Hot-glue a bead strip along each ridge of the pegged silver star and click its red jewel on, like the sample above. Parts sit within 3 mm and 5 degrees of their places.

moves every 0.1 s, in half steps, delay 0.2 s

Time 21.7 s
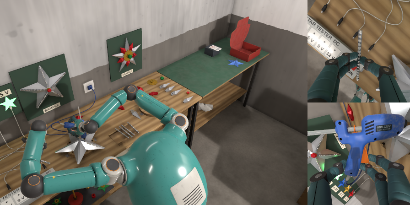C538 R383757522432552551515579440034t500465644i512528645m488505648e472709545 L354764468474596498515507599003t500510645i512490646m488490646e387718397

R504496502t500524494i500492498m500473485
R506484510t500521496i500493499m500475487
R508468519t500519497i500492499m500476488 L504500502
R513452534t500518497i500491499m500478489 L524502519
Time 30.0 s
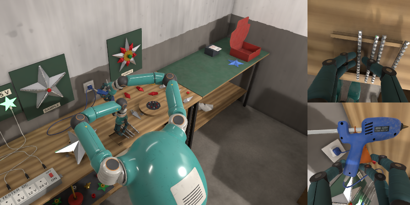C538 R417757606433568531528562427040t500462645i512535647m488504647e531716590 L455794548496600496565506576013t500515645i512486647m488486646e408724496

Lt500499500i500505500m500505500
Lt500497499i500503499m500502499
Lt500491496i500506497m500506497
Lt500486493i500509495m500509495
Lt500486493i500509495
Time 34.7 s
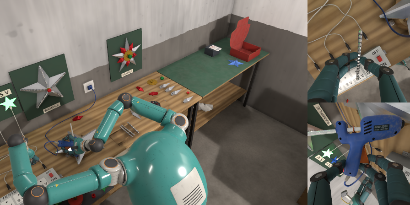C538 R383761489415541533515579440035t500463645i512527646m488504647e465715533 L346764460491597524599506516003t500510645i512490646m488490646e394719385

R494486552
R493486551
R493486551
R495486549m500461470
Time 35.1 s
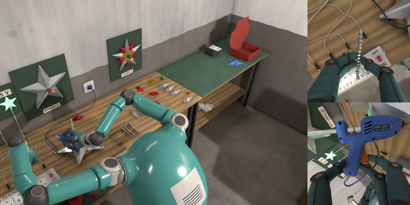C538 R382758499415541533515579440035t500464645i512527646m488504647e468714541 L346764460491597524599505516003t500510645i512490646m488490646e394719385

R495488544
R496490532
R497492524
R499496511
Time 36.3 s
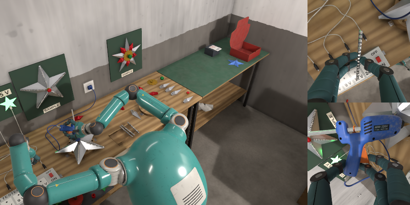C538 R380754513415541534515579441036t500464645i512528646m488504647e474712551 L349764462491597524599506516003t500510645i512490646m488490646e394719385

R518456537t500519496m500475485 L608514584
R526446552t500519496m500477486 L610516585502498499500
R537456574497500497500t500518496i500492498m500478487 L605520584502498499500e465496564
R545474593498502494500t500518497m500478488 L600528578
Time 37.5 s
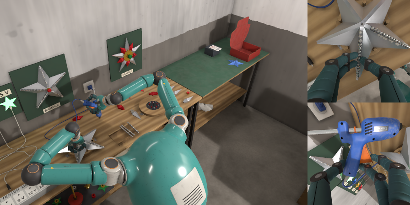C538 R404747561421551534520573435040t500462646i512534647m488503647e515708583 L396781498490596525598506517003t500510645i512490646m488490646e380721412

R558518624494504490500e580510513
R558516624495504491500e569514510
R560518623497504490500e561514506
R559518618497504490500e549510503
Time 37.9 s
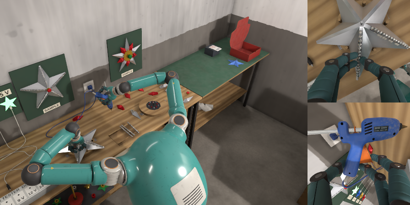C538 R419752592427560533525568431040t500462646i512535647m488503647e535711588 L396781498490596525598506517003t500510645i512490646m488490646e380721412

R548514596496504493500
R533510569498504494500
R517504535
hold
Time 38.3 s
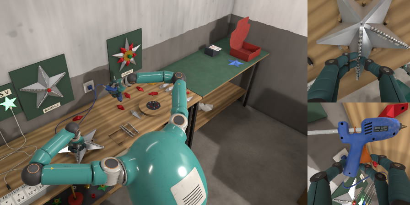C538 R431755615432566532527564428040t500462646i512535647m488503647e545714589 L396781498490596525598506517003t500510645i512490646m488490646e380721412

hold
hold
L502508499
R500500500 L503516495499498498500
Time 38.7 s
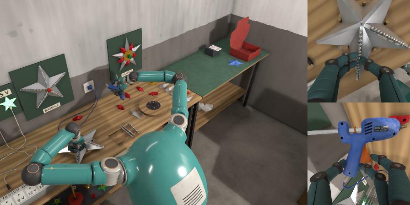C538 R434756622433567533527563427040t500462646i512535647m488503647e546715590 L396781498490596525598506517003t500510645i512490646m488490646e380721412

L503520497
L501520502
L501516502
L501510502
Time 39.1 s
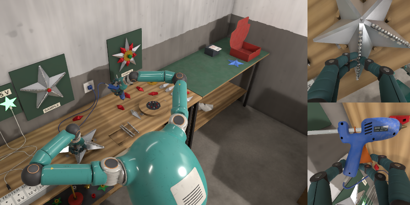C538 R434756622433567533527563427040t500462646i512535647m488503647e546715590 L397783498491597524598505518003t500510645i512490646m488490646e380721412

L500506503
L498506501
L498506501
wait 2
Lt500494497i500505498m500506498
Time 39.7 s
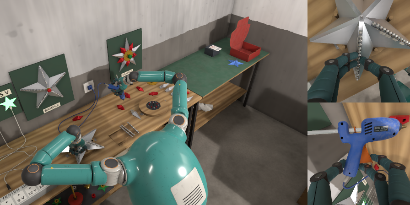C538 R434756621433567533527563427040t500462646i512535647m488503647e546715590 L397786498490597524598505518003t500510645i512490646m488490646e379722413

Lt500499500i500501500m500501500
L498504501t500501500i500499500m500498500
L500498500t500503500i500497500m500497500
L500482500t500504500i500496500m500496500
L501460502502500499500t500506500i500495500m500495500
L504434505
L512420511500498500500
L540434534496490498500e495470559
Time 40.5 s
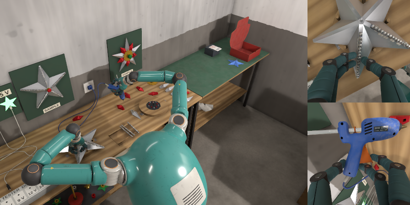C538 R434757622433567533527563427040t500462646i512535647m488503647e546715590 L397781498491596525598505518012t500515645i512486646m488486646e380721413

L569456559492482494500i500499500e493470609
L587478578491480492500e499474638
L594494583492478494500e511480646
R500498500500498500500 L597500583490478495500e527478645
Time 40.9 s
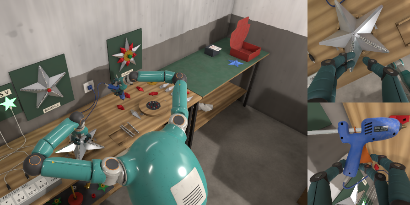C538 R434756621433567533527563427040t500462646i512535647m488503647e546715590 L403768504491597523597504523017t500518645i512484646m488483646e379716425

L597502583491478492500e540484639
L595500584492476494500e552486629
L595500584492476494500e564486621
L596500581492478494500
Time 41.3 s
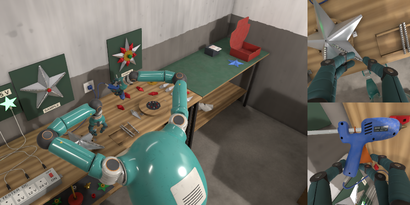C538 R434756622433567532528563427040t500462646i512535647m488503647e546715590 L426767524493599512591501541018t500518645i512483646m488483646e384711457

L596502581494478492500
L594508583494478492500
L592514580492480494500
L577528566496486495500
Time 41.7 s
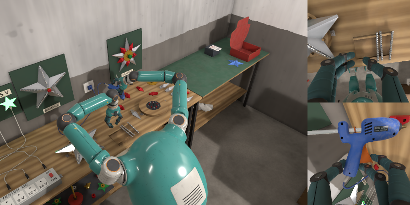C538 R434756622433567532528563427040t500462646i512535647m488503647e546715590 L447767542496600504583501556018t500518645i512483646m488483646e400710483

L560544552500494497500
L546556542
L542558537
L533548530
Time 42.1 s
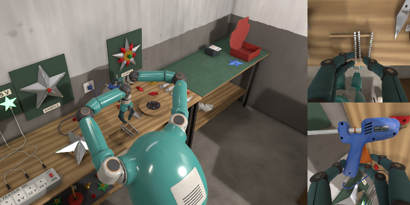C538 R434756622433567532528563427040t500462646i512535647m488503647e546715590 L465773557500600500576501565018t500518645i512483646m488483646e417714499

L522536520
L511518509500500500500
hold
L500500500
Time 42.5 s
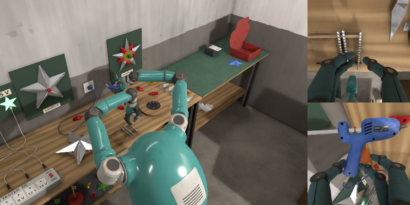C538 R434756622433567532528563427040t500462646i512535647m488503647e546715590 L472784563500600500576500565018t500518645i512483646m488483646e425721505

hold
hold
L500510497497500503500
L500522497495500507500
L500534497495502507500e512508505
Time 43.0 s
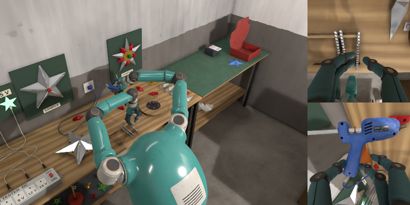C538 R434756622433567532528563427040t500462646i512535647m488503647e546715590 L473784564500600500576500565018t500518645i512483646m488483646e426721506

L499538496
L500528497498500501500
L499518498498500501500
L500510500
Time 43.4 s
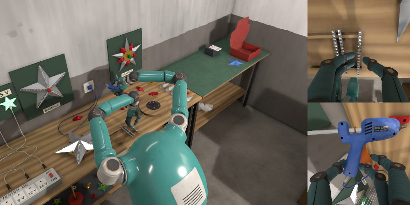C538 R434757622433567532528563427040t500462646i512535647m488503647e546715590 L472791563496600497576505564018t500518645i512483646m488483646e428724507

L500506500
L500504500
hold
hold
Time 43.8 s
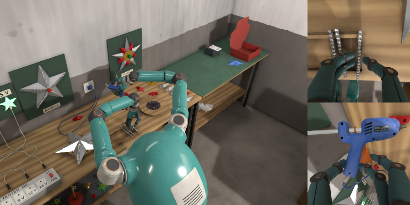C538 R434756622433567532528563427040t500462646i512535647m488503647e546715590 L472794563495600496576506564018t500518645i512483646m488483646e428725507

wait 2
Lt500495500i500504500m500505500
hold
Li500504500
Lt500495500i500505500m500505500
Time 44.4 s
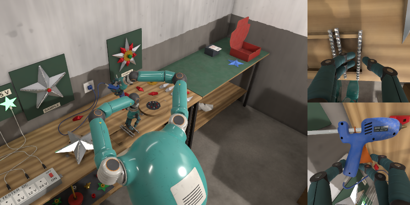C538 R434756622433567532528563427040t500462646i512535647m488503647e546715590 L472794563495600496576506564014t500516645i512485646m488485647e428725507

Lt500495500m500505500
Lt500495500i500505500m500505500
Lt500498499i500502499m500502499
Lt500493496i500505497m500506497
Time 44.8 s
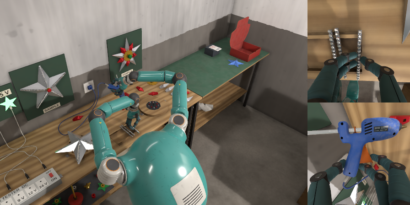C538 R434756622433567532528563427040t500462646i512535647m488503647e546715590 L472794563495600496576506564005t500511646i512489647m488489647e428725507

Lt500488494i500509496m500509496
Lt500486493i500510496m500510495
L500494500
L500486500
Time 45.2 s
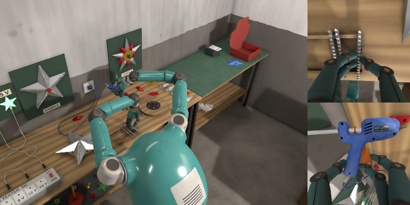C538 R434756622433567532528563427040t500462646i512535647m488503647e546715590 L472794563495600496576506564003t500510645i512490646m488490646e428725507

L500462500i500510496m500510496
L500432500
L487416488500496500500
L461416467500488497500
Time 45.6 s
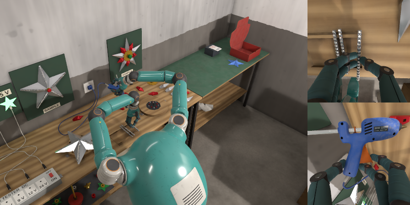C538 R434756622433567532528563427040t500462646i512535647m488503647e546715590 L472788563495600496576506564003t500510645i512490646m488490646e428723507

R491498484 L435426448499480496500
R476494460503500503500 L416438432498474494500
R457488431505498506500 L405452423498472494500
R441484403505496509500 L399462418498470494500e405474407
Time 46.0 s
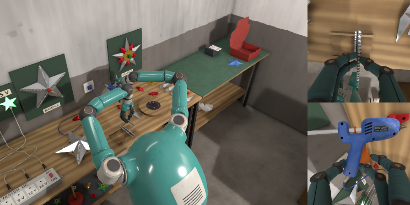C538 R433756619433567532527563427040t500462646i512535647m488503647e546715590 L462771554498600496569504572003t500510645i512490646m488490646e419713500

R431480385505496509500e442482494 L396474415496468493500
R429480379505496509500e428480490 L391486412496468493500
R427482381506496510500e423484487 L389498410498470494500
R429480382506496510500e415486480 L391502412498470494500
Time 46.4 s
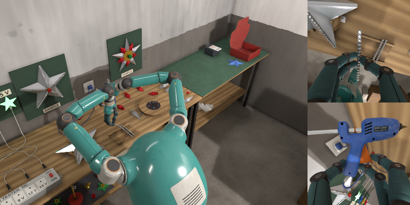C538 R419752598428561533525568431040t500462646i512535647m488503647e537712589 L440763536504600495550502587003t500510645i512490646m488490646e398708480

R429480382506496510500e409486473 L389502410496468493500
R429480382505496512500e404488464 L389500410496468493500
R427482381505494512500e401490455 L389502410498470494500
R429482382506494510500 L389502410498470494500
